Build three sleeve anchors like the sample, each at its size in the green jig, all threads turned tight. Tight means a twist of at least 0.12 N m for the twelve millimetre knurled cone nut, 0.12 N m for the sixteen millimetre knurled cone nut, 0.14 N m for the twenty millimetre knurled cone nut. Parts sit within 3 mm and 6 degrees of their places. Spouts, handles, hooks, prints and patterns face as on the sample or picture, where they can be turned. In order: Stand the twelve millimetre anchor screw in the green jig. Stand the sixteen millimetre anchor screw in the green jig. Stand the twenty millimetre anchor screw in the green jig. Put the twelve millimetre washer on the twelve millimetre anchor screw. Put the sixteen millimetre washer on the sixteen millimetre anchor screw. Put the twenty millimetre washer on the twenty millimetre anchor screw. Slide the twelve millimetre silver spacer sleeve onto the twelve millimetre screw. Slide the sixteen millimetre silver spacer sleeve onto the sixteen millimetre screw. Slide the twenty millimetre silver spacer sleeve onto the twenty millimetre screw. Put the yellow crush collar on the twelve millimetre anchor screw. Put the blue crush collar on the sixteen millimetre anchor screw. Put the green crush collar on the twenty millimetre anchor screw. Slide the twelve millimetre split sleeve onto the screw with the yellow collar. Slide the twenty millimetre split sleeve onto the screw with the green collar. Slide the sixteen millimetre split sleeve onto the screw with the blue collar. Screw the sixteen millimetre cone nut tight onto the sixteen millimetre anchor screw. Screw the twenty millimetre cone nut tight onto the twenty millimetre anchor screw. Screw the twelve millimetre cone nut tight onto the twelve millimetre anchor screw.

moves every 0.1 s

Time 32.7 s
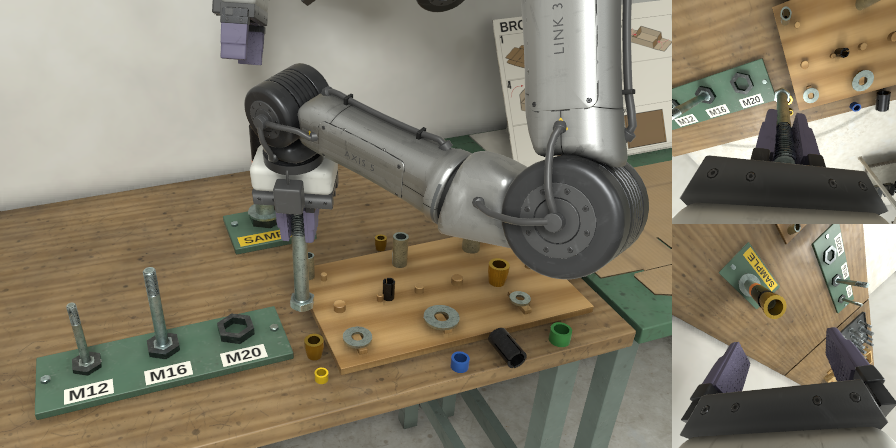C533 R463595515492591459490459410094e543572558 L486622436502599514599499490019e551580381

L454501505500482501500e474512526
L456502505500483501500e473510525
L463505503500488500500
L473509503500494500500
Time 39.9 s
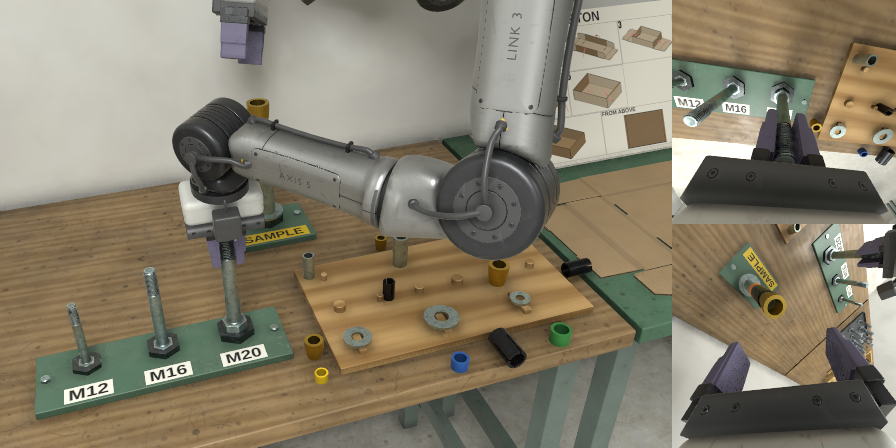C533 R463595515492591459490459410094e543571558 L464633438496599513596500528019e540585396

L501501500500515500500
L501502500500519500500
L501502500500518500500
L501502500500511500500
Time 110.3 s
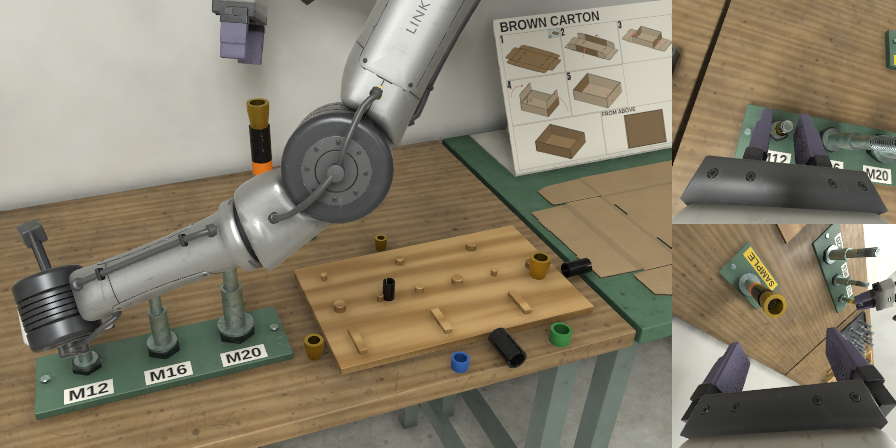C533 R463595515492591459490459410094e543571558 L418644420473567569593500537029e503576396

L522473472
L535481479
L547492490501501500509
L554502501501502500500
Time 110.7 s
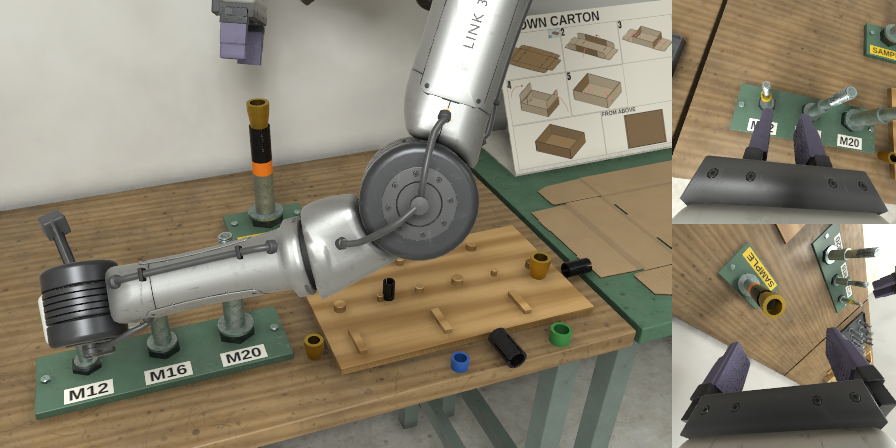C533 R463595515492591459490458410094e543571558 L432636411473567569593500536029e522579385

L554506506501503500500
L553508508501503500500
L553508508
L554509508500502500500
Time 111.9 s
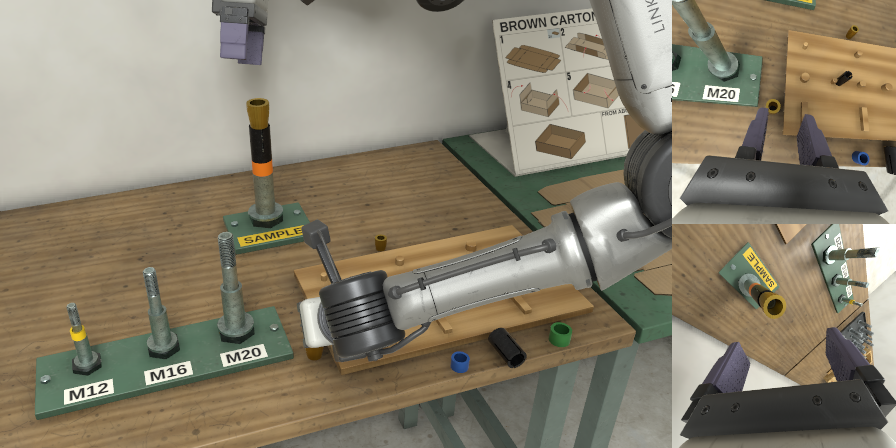C533 R463595515492591459490458410094e543571558 L498645421481567572597500526038e581574386

L553508507500502500500e536486511
L553508508500503500500
L553508508500503500500
L552508507501502500500
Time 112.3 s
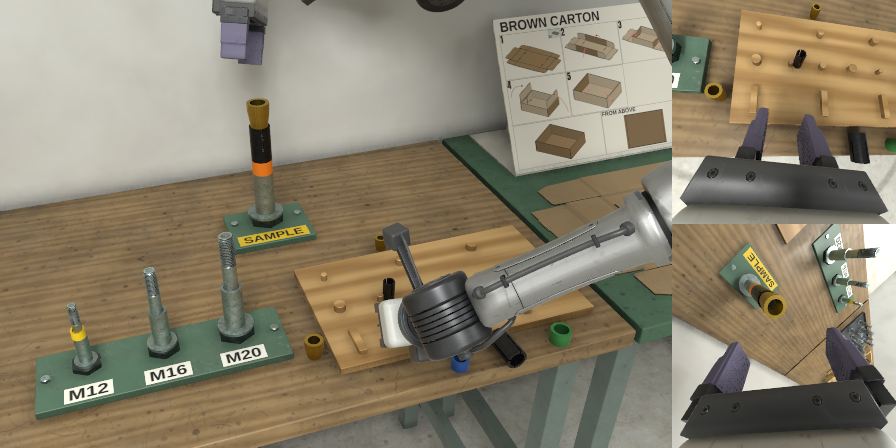C533 R463595515492591459490459410094e543572558 L524649425484567572598500522038e596567391

L549509506501502500500
L535512505
L518514502
L506510501
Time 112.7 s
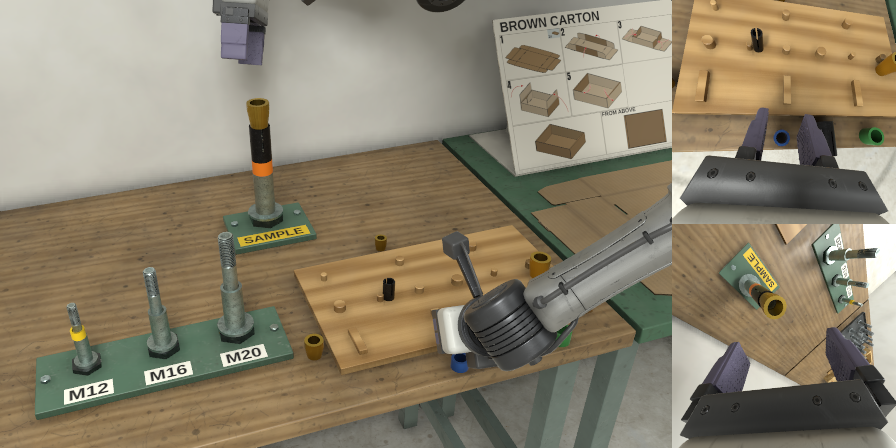C533 R463595515492591459490459410094e543572558 L540654427485567573598500520038e602563394

L502505500
hold
hold
hold
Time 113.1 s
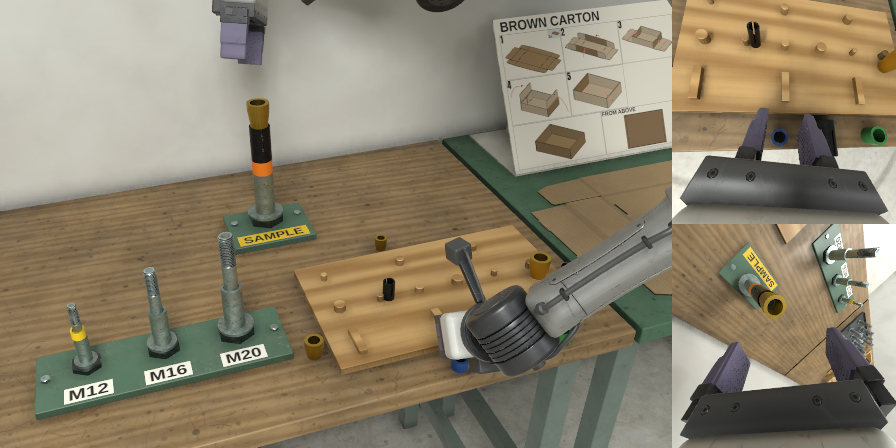C533 R463595515492591459490459410094e543572558 L540655427485567573598500520038e601563394

L500508500
L501515499
L501518499
L501516499
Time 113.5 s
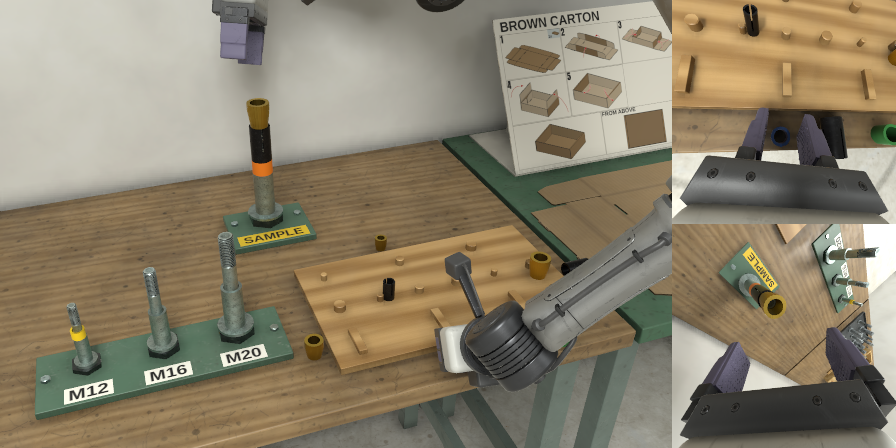C533 R463595515492591459490459410094e543572558 L541661426485566573598500520038e599566395

L500510500
hold
hold
L500500500499500500481
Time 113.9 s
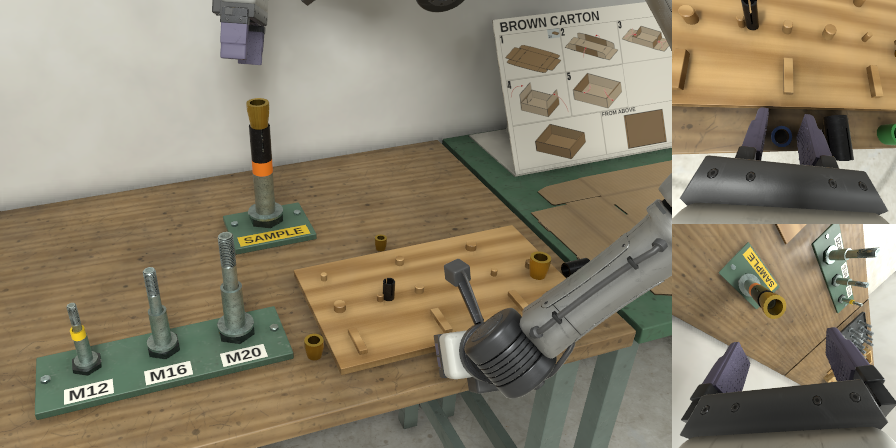C533 R463595515492591459490459410094e543572558 L541663426485567573598500520038e597567396

hold
hold
hold
hold
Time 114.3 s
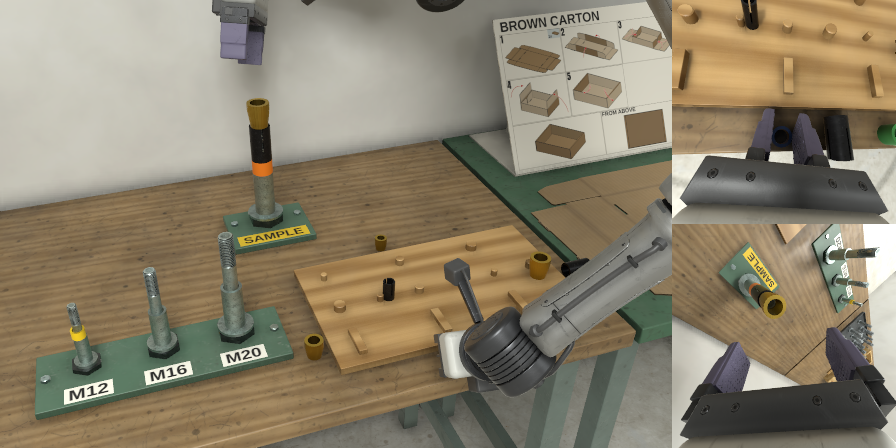C533 R463595515492591459490459410094e543572558 L541663426485567573598500520023e597567396

hold
hold
hold
L498490500500500500495
L493479500
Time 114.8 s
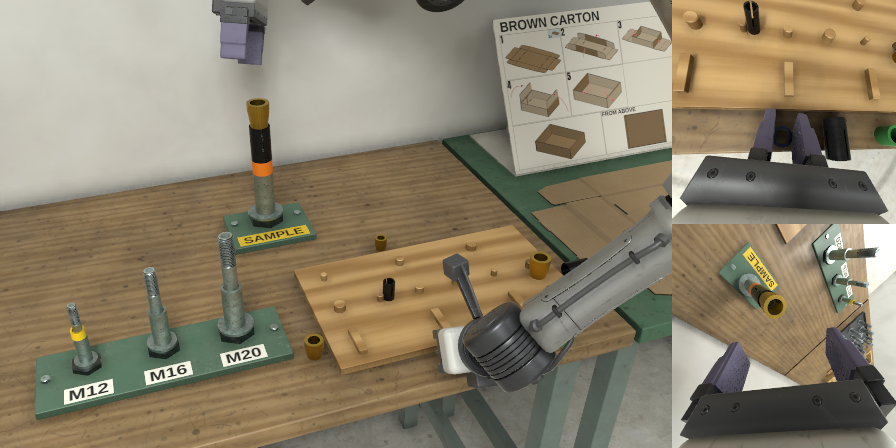C533 R463595515492591459490459410094e543572558 L540660427485567573598500520023e598567395

L479473501
L463472502
L454473503
L452474503e481510493
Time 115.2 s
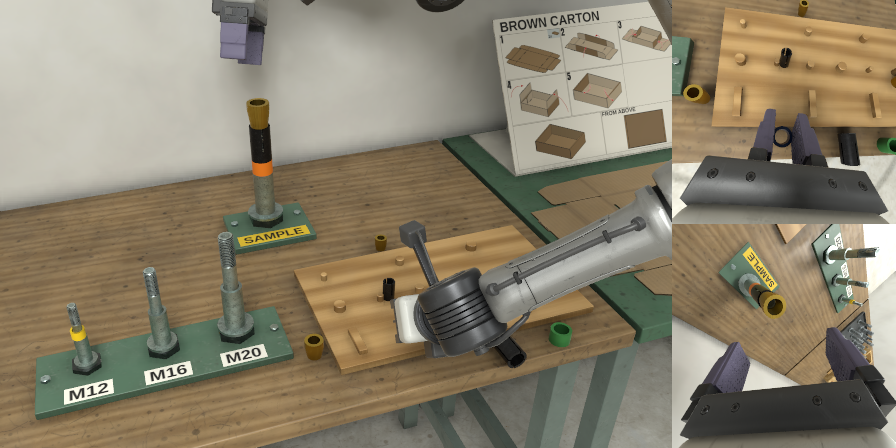C533 R463595515492591459490458410094e543572558 L524648427485567573598500520023e596566391

L452474503e478512494
L452475504e475513493
L452475503e473514492
L452475503e470514493
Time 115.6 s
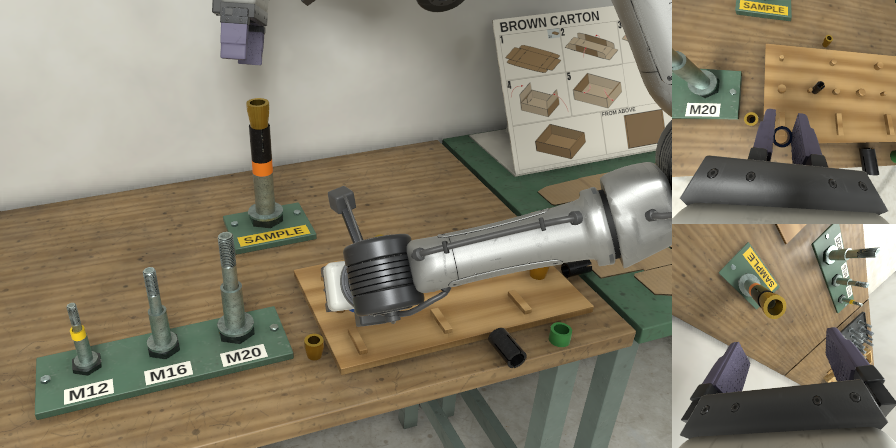C533 R463595515492591459490459410094e543572558 L503637428485567573598500520023e586572388

L452475503
L452475503
L451476503
L451477503
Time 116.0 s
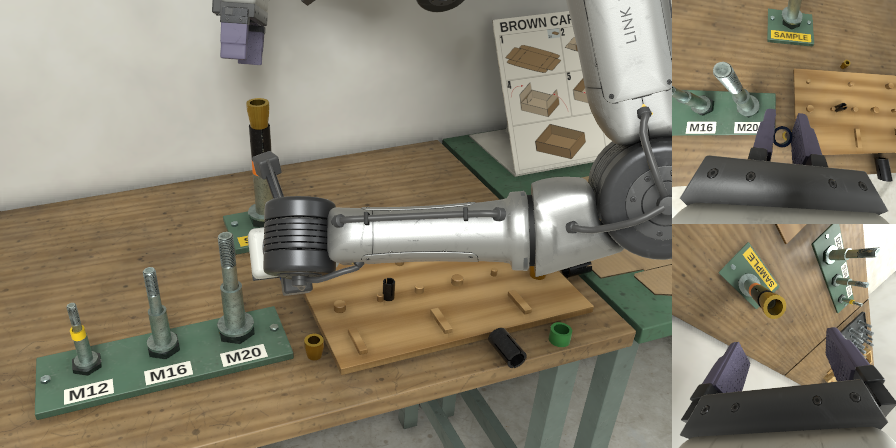C533 R463595515492591459490459410094e543572558 L482627430485567573598500520023e570577385

L450480503
L449484503
L448489504
L447493504
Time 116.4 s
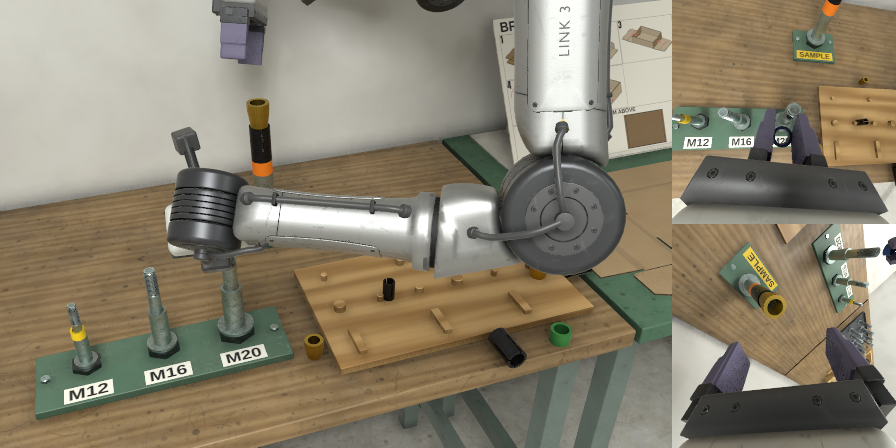C533 R463595515492591459490459410094e543572558 L460621431485567573598500520023e550581385

L447496504
L449500503
L464507502
L481512501
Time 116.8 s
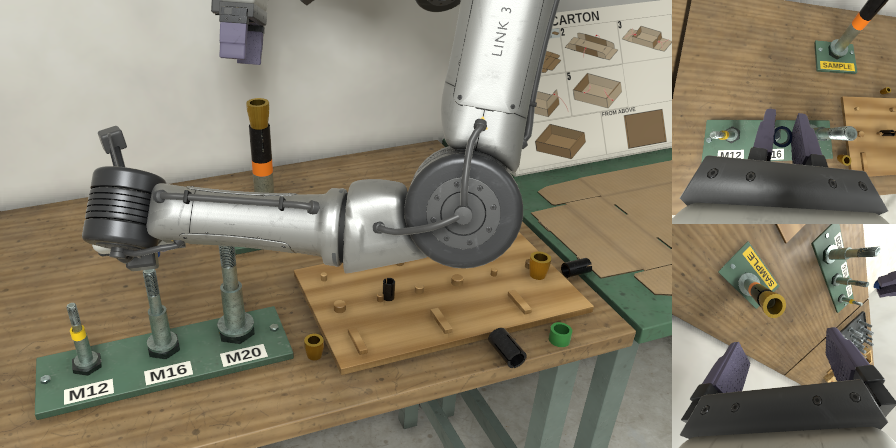C533 R463595515492591459490459410094e543572558 L441622432485567573598500520023e530582388

L494510501
L498504500
hold
hold
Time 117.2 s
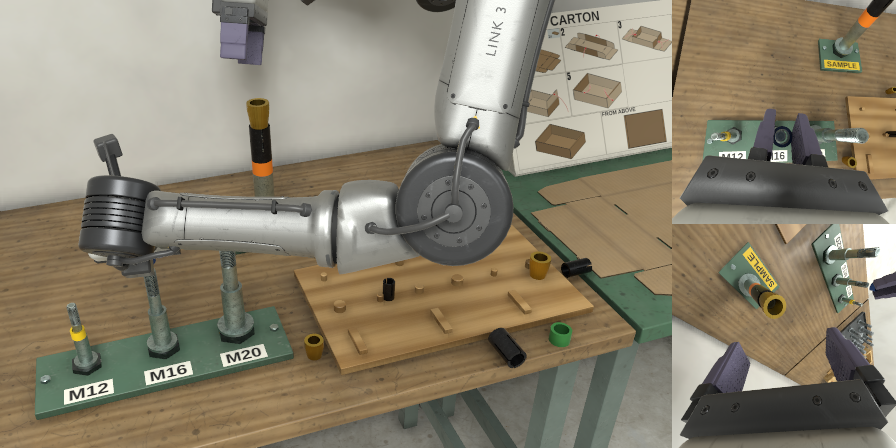C533 R463595515492591459490459410094e543572558 L440624432485567573598500520023e528582389

L501505500
L502509500
L501510500
L501511500
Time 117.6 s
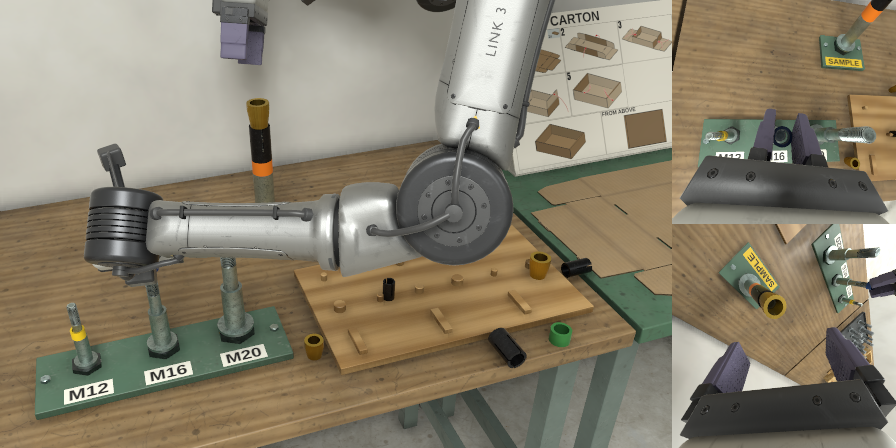C533 R463595515492591459490459410094e543572558 L441627432485567573598500520023e528582390

L500515500
L500521500
L500526500
L500529500
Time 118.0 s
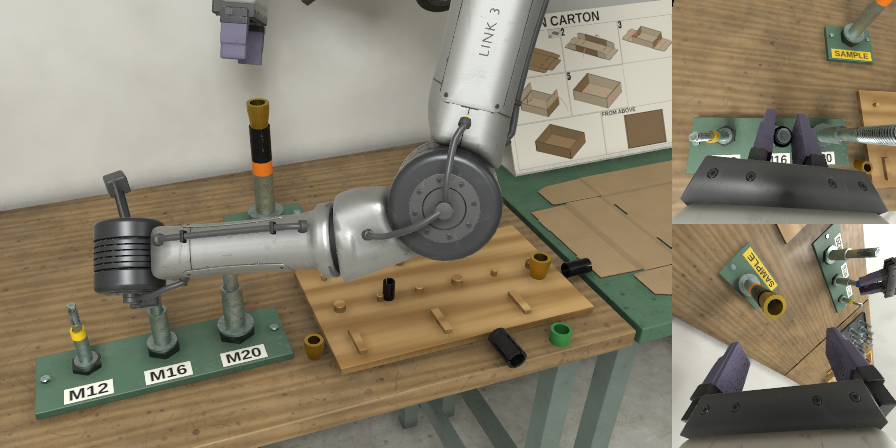C533 R463595515492591459490459410094e543572558 L441637432485567573598500520023e526583392

L500525500
L501519500500500500512
L500510500
hold
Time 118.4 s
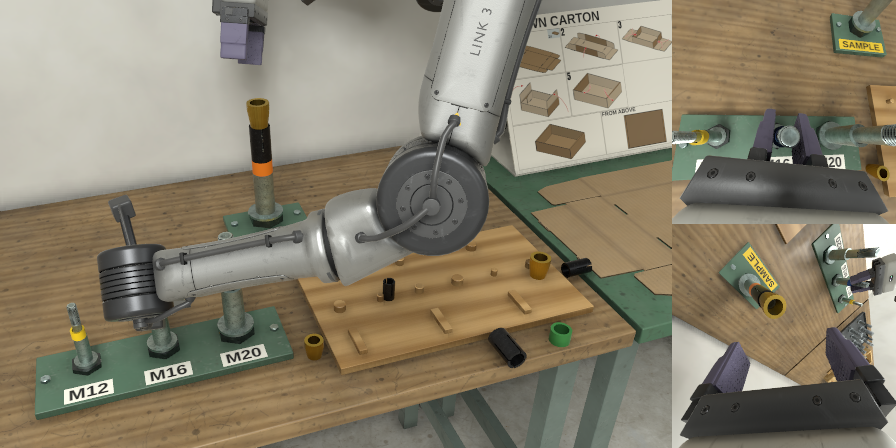C533 R463595515492591459490459410094e543572558 L441644432485567573598500520023e524583395

hold
hold
hold
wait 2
L502493492
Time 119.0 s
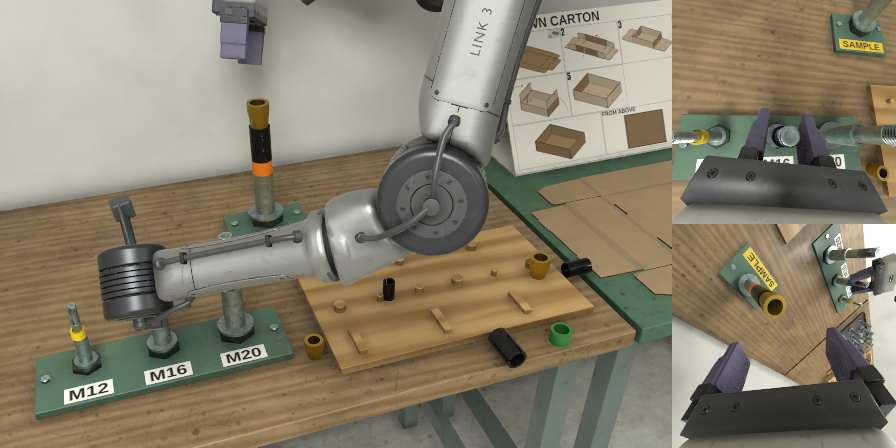C533 R463595515492591459490459410094e543572558 L441643432485567573598500520035e524583395

L503485483
L506476472
L510471467
L522473470
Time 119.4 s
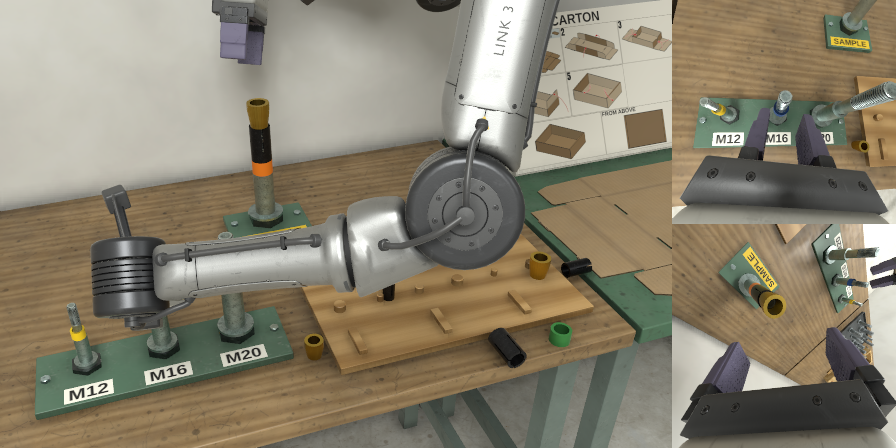C533 R463595515492591459490458410094e543572558 L445633420485567573598500520035e529581386

L536480479500501500508
L547493493500503499500
L551504504501504499500
L552509509501505500500
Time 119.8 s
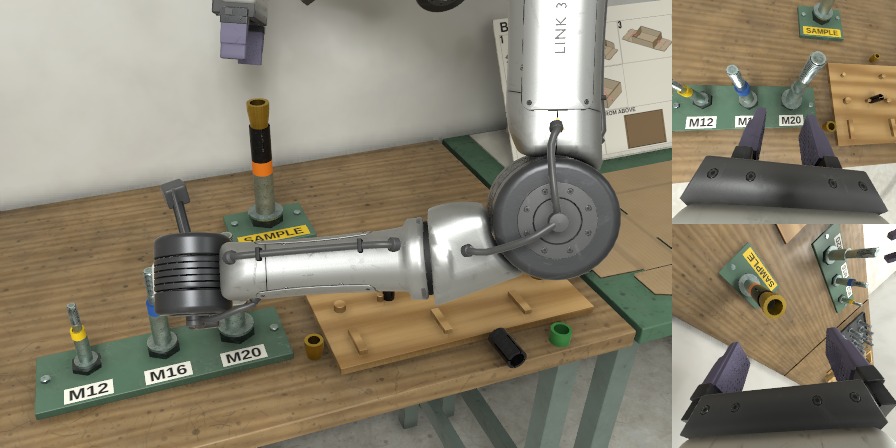C533 R463595515492591459490458410094e543572558 L464631418488567573599500516043e547580380

L553510510500505500500
L553510509500506500500
L552509510501506500500
L552509510501506500500e538492505
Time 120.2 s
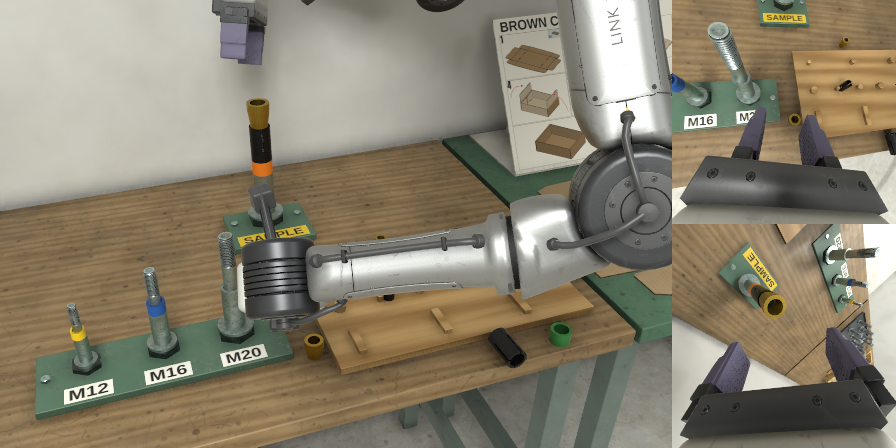C533 R463595515492591459490458410094e543572558 L487634422494567574600500507043e564577380

L552510510500505500500
L552509510500505500500
L552509509500506499500
L552509509500506499500
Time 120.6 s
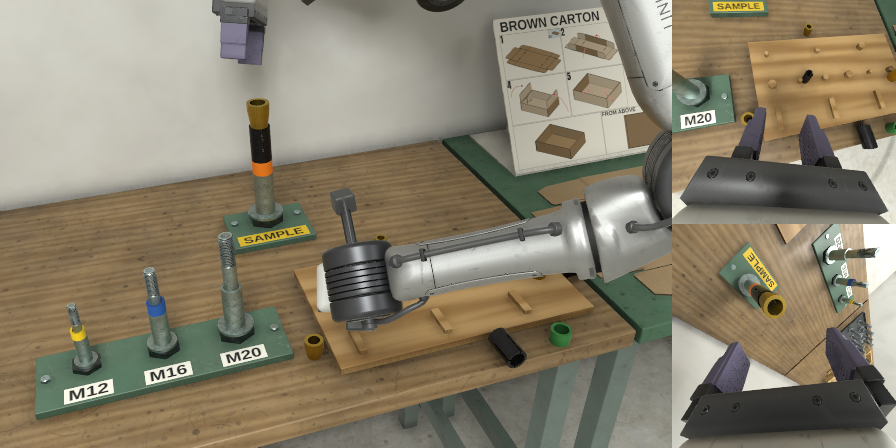C533 R463595515492591459490458410094e543571558 L510639426501567574600500499043e580572382

L551509509500506500500
L552510509500505500500
L552510509500505500500
L552509510500506500500
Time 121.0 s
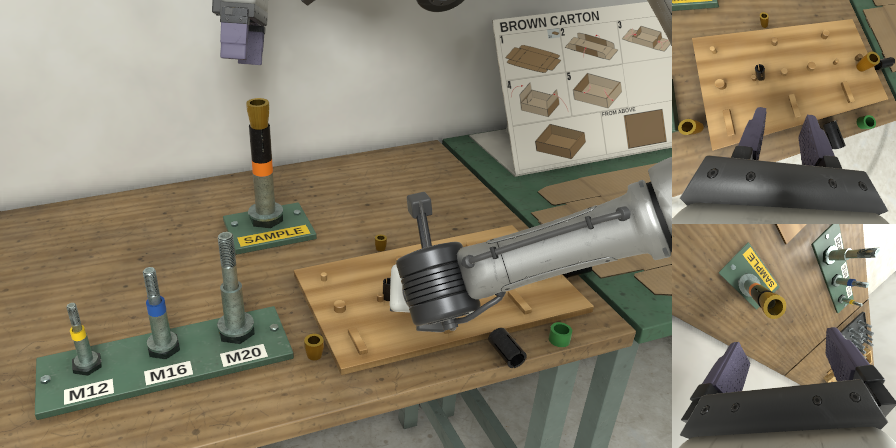C533 R463595515492591459490459410094e543571558 L532643430506567574600500491043e593565384

L552509510500506500500
L552509509500505500500
L552509509500505499500
L552509509500506499500e520485510
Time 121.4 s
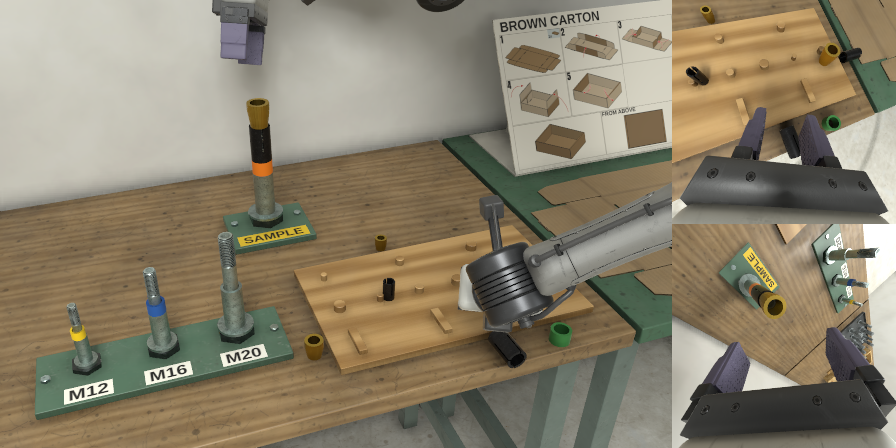C533 R463595515492591459490459410094e543571558 L555647435513567573599500483043e604558387

L552509509500506500500
L551509509500504500500
L547510508500503500500
L532513505500502500500
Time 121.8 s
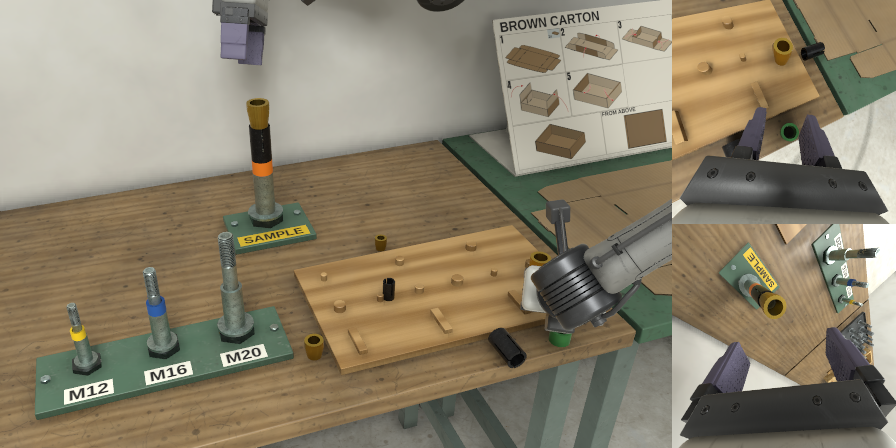C533 R463595515492591459490459410094e543571558 L576651439517567572597500477043e611552391

L516514503
L505510501
L502504501
L501501500
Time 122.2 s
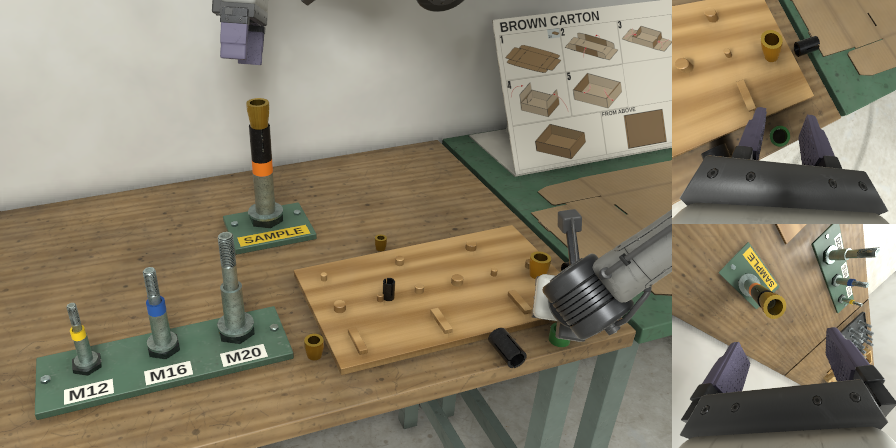C533 R463595515492591459490459410094e543571558 L579654439517567572597500477043e611553393

hold
hold
hold
L500508500
L500516500
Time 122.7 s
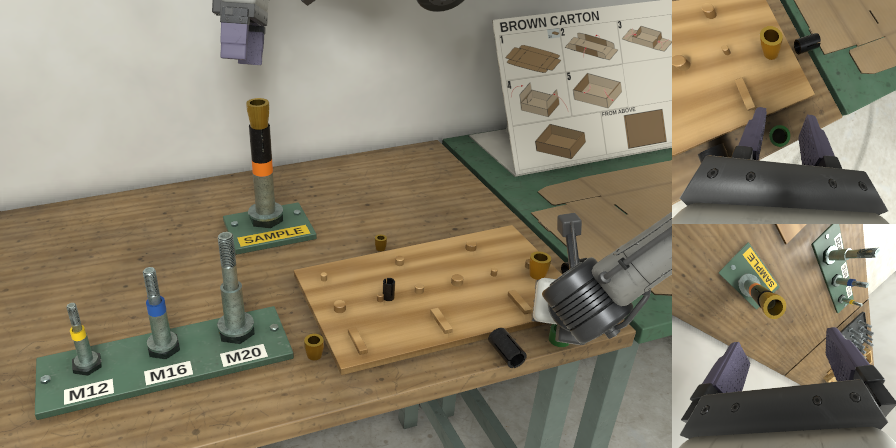C533 R463595515492591459490459410094e543571558 L579657439517567572597500477043e610554393

L500519500
L500517500
L500510500
hold
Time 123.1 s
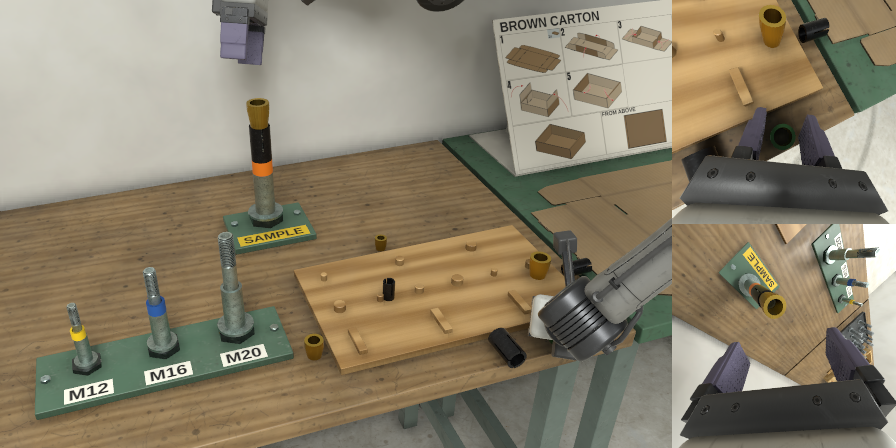C533 R463595515492591459490459410094e543571558 L579662439517567572597500477043e606559395

hold
L501500499500500500481
hold
L500500500
hold
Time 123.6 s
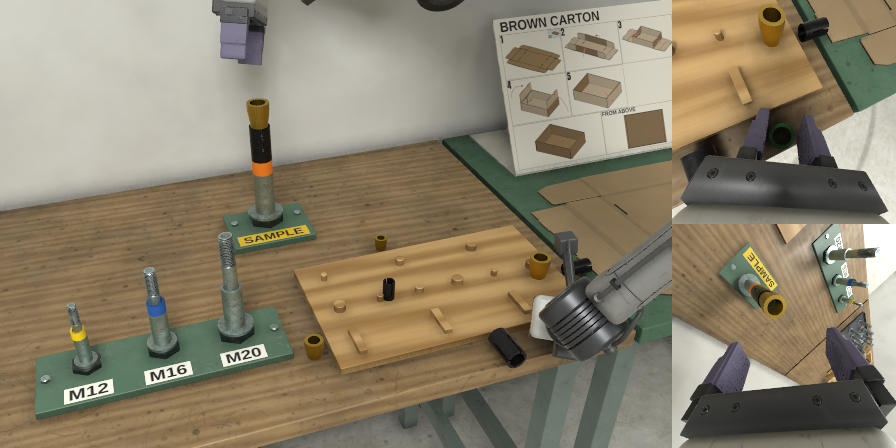C533 R463595515492591459490459410094e543571558 L579662439517567572597500477037e606559395

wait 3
L500500500500500500495
hold
hold
L498490500
L492479500
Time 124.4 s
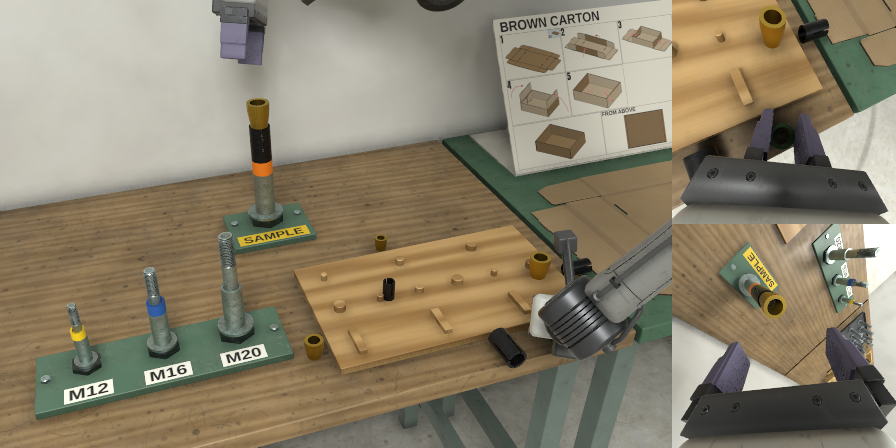C533 R463595515492591459490459410094e543571558 L578661439517567572597500477028e607558394

L477475500
L460476500
L451478501
L449479501e486512493
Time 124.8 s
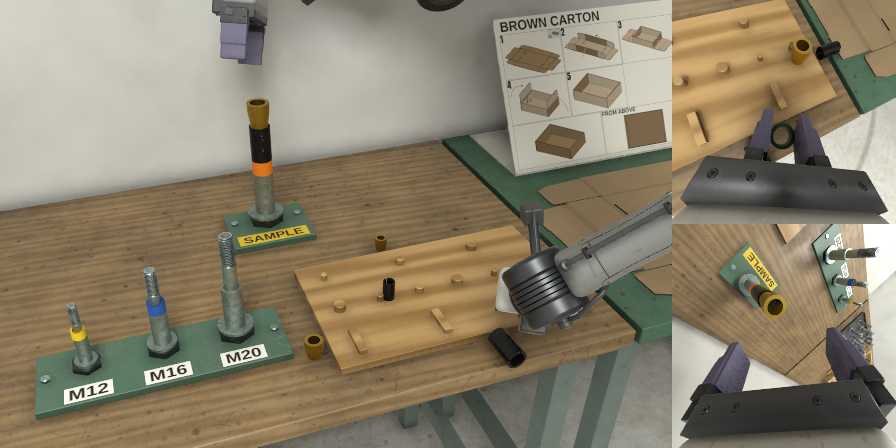C533 R463595515492591459490459410094e543571558 L564651439517567572597500477028e606557390

L450480501e483514494
L450481502e479515494
L449480501e476516493
L449480501e474518493
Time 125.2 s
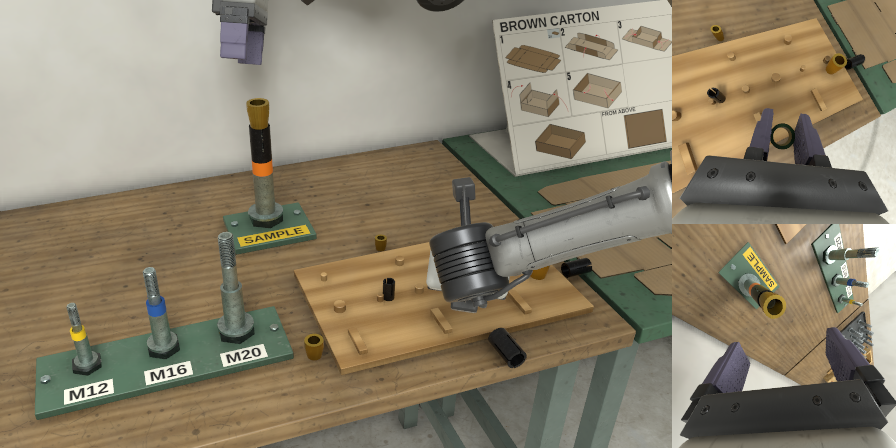C533 R463595515492591459490459410094e543571558 L542642440517567572597500477028e597563387

L450480501e471518494
L450480501e469518495
L449481501e466518496
L449481501e463518496
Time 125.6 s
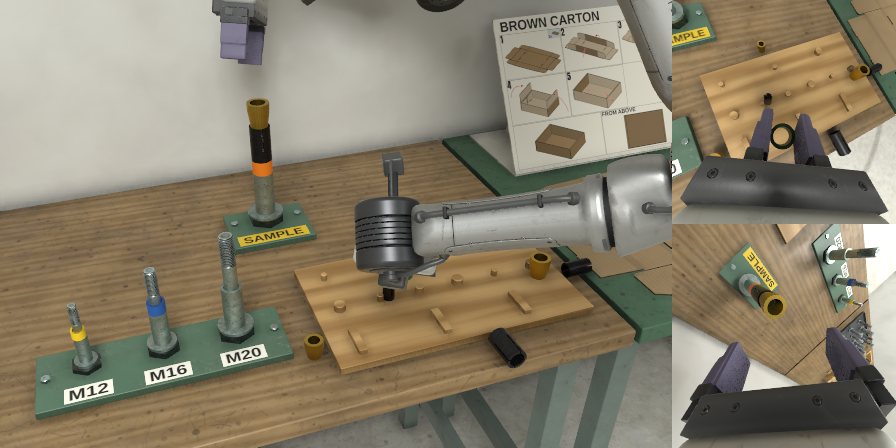C533 R463595515492591459490459410094e543572558 L520633440517567572597500477028e584571384

L450480501e461516497
L450480501e459515498
L450480501e457514500
L449480501e456513501
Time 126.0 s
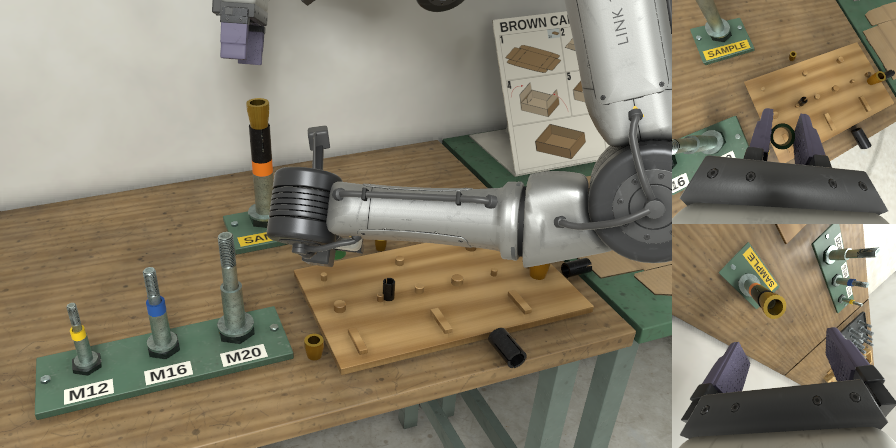C533 R463595515492591459490459410094e543571558 L498625440517567572597500477028e567578383

L449480500
L450480500
L451480501
L453483501
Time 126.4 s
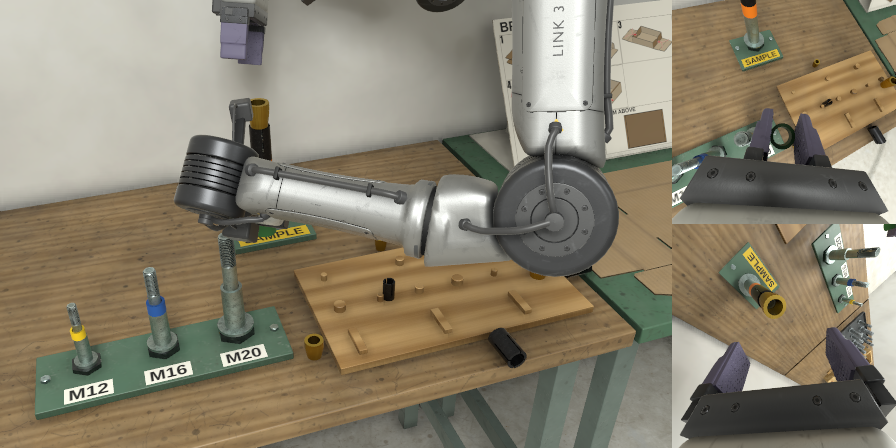C533 R463595515492591459490459410094e543572558 L476616440517567572597500477028e546581384

L465494501
L480505500
L493507500
L498503500
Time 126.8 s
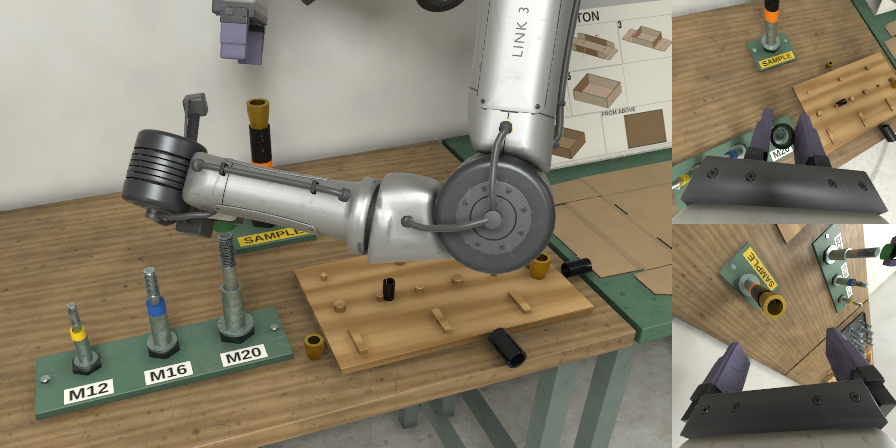C533 R463595515492591459490459410094e543572558 L466615440517567572597500477028e536582385

hold
hold
L501505500
L501509500
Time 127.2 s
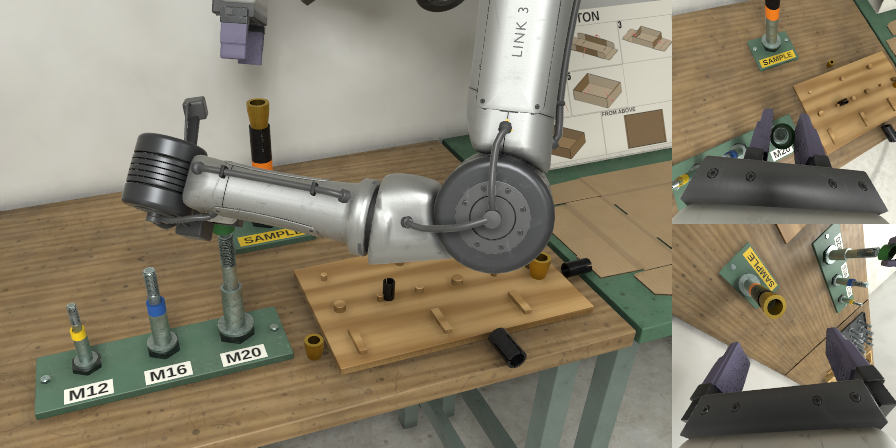C533 R463595515492591459490459410094e543572558 L466617440517567572597500477028e536582385

L501511501
L500513501
L500520500
L500527500
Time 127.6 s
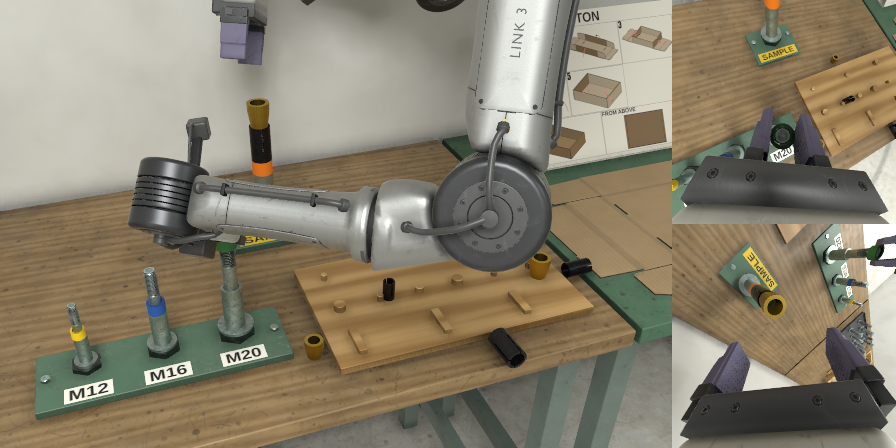C533 R463595515492591459490459410094e543572558 L466624440517567572597500477028e536582387

L500532500
L500533500
L500529500
L500522500500500500512
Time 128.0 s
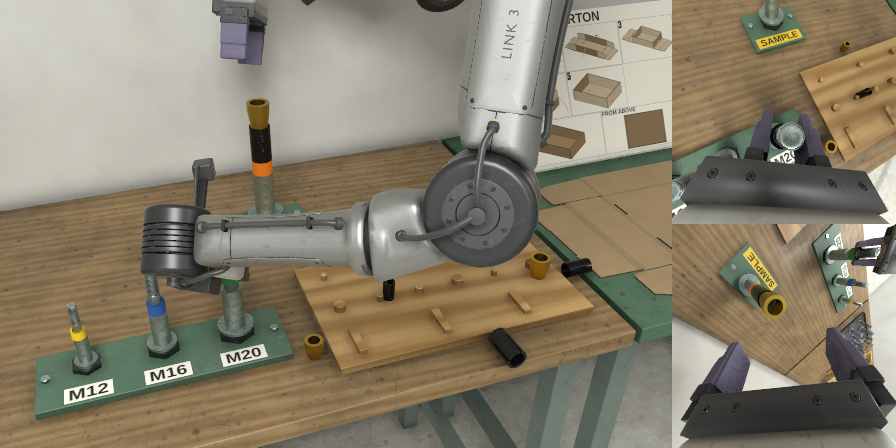C533 R463595515492591459490459410094e543572558 L466637440517567573597500477028e535583390

L500512500
hold
hold
hold
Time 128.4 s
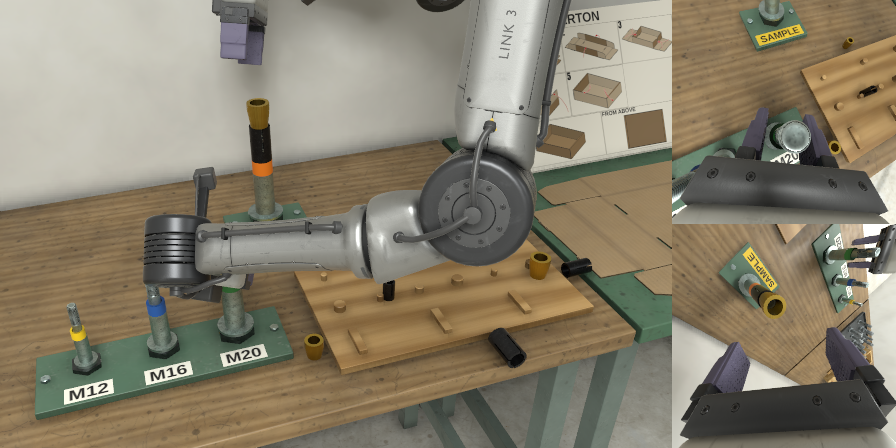C533 R463595515492591459490459410094e543572558 L466639440517567573597500477040e534584391

hold
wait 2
L500490500
L500478500
L500465499
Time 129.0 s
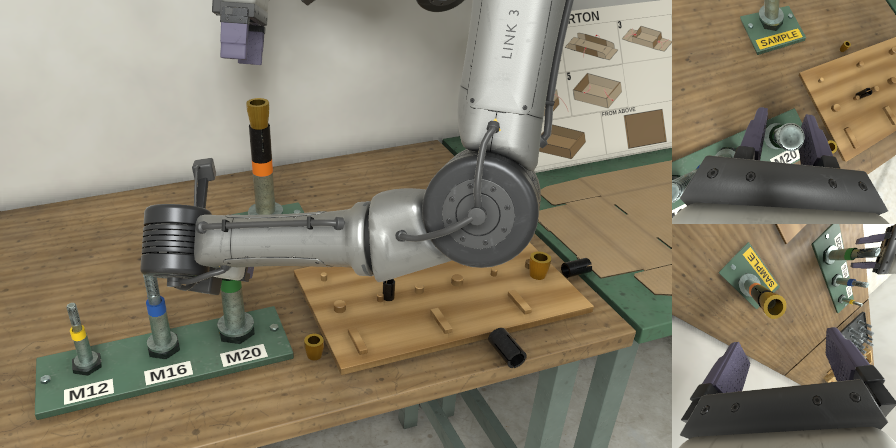C533 R463595515492591459490459410094e543572558 L466635440517567573597500477040e535583390

L500455500
L502450501e505497491
L506452502499500500500e506498493
L519473507496500501500
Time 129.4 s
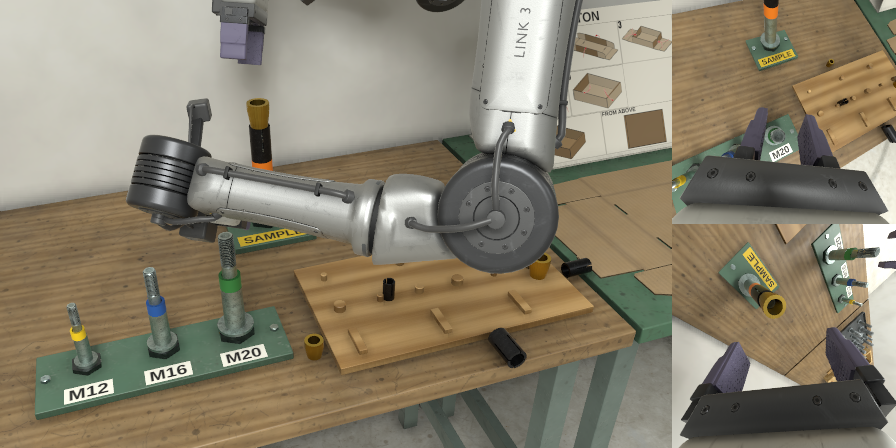C533 R463595515492591459490458410094e543572558 L467615440517568572597500477040e538582385

L532497511492500502491
L538515512487500503500
L536523511484501503500
L534525510483500504500
